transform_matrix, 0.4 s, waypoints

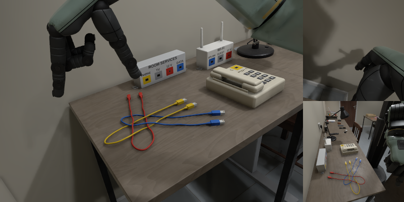R 548 -234 1018, 0 0 -100, 100 0 0, 81, tips 20 -13 147, 20 121 150, 8 53 90, -13 48 80. Base. Camera 542 133 1172, -20 -84 -51, -95 29 -11
matrix: 0.000 1.000 -0.001 0.548 1.000 0.000 0.000 -0.234 0.000 -0.001 -1.000 1.018; gripper: 0.081; thumb: 0.020 -0.013 0.147; index: 0.020 0.121 0.150; middle: 0.008 0.053 0.090; ring: -0.013 0.048 0.080
base: 0.000 0.000 0.000

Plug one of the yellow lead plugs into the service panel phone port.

matrix: 0.000 1.000 0.000 0.548 1.000 0.000 0.000 -0.235 0.000 0.000 -1.000 0.923; thumb: 0.019 -0.013 0.148; index: 0.019 0.125 0.148; middle: 0.007 0.052 0.090; ring: -0.013 0.048 0.081
base: 0.000 0.000 0.001
